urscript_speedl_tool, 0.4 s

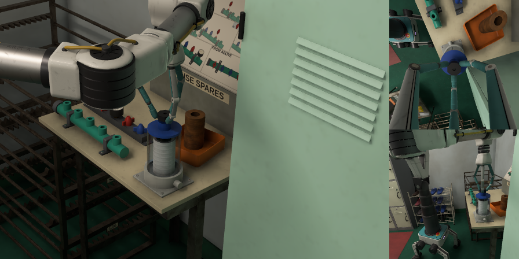R -38 758 1360, 0 100 0, 99 0 -11, 31, tips 0 -22 198, 19 11 199, -19 11 199. Base. Camera 951, 2 50 86, 100 -5 0

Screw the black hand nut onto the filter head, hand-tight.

speedl(in_tool([-0.001, 0.001, -0.001, 0.00, 0.00, 1.22]), a=5)
rq_move(232)
set_thumb([0.000, 0.000, 0.000])
set_index([-0.005, -0.001, -0.001])
set_middle([0.005, -0.003, -0.004])
set_base([0.000, 0.000, 0.000])
